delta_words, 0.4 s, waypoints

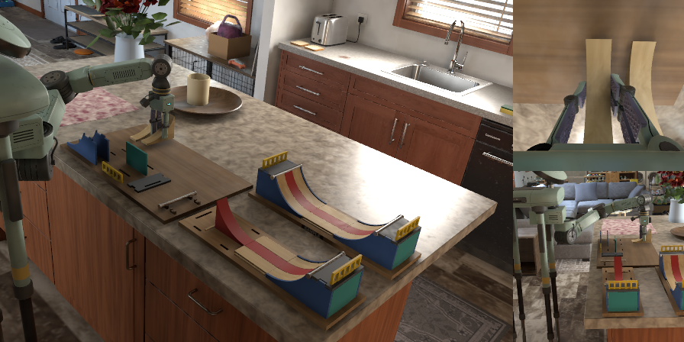R -270 778 1750, 0 100 0, -73 0 69, 36. Base. Camera 837, 5 46 89, 99 -10 0

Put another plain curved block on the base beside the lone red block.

R right 84 up 27 near 131 tipaway 1 ccw 23 tipright 1 close 36 B500500500
